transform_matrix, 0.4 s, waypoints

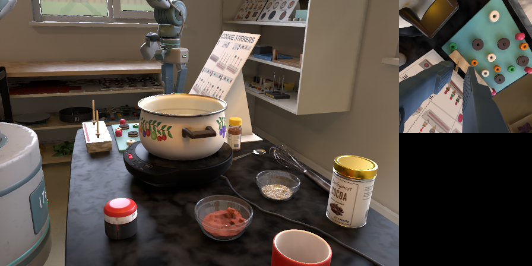R 527 357 161, -1 0 -100, -55 83 1, 22. Base. Camera 284 -710 397, 29 90 -32, 95 -30 2
matrix: -0.834 -0.551 -0.009 0.527 -0.551 0.834 0.003 0.357 0.006 0.008 -1.000 0.161; gripper: 0.022
base: 0.000 0.000 0.000

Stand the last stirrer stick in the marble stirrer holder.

matrix: -0.841 -0.541 -0.001 0.543 -0.541 0.841 0.002 0.358 -0.001 0.002 -1.000 0.156
